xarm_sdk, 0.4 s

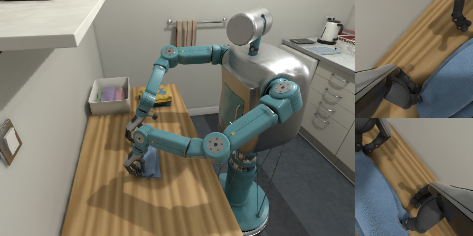R 589 -108 36, -16 -2 -99, 98 13 -16, 38, tips 15 20 124, 21 74 125, 3 73 125. L 606 111 25, -31 4 -95, -94 13 32, 1, tips 14 -33 125, 21 -49 125, 4 -49 126. Base. Camera 613 806 772, -21 -80 -56, -97 25 0
right.set_servo_cartesian([589.3, -108.1, 36.4, -170.6, 0.0, 97.8])
right.set_gripper_position(339)
right.move_thumb(14.9, 20.2, 124.5)
right.move_index(21.5, 73.6, 125.3)
right.move_middle(3.4, 73.4, 125.1)
left.set_servo_cartesian([605.9, 110.7, 25.0, 161.6, -0.2, -97.8])
left.set_gripper_position(7)
left.move_thumb(13.9, -33.0, 124.8)
left.move_index(20.8, -48.5, 125.1)
left.move_middle(3.9, -48.9, 125.9)
base.move(0.0, 0.0, 0.0)

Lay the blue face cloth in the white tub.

right.set_servo_cartesian([589.2, -107.9, 38.9, -171.1, 0.2, 97.8])
right.set_gripper_position(372)
right.move_thumb(15.0, 18.0, 124.5)
right.move_index(21.3, 74.7, 125.2)
right.move_middle(4.3, 75.3, 125.3)
left.set_servo_cartesian([604.3, 110.6, 32.3, 163.1, -0.1, -98.2])
left.set_gripper_position(0)
left.move_thumb(20.8, -76.5, 102.4)
left.move_index(18.0, -22.8, 110.2)
left.move_middle(5.6, -33.2, 116.6)
base.move(0.0, -0.2, 0.0)
